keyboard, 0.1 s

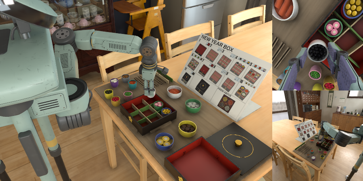R 48 700 941, 4 99 14, -27 14 -95, 45. Base. Camera 1523, -2 60 80, 100 3 0

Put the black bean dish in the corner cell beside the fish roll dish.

> f6 x8
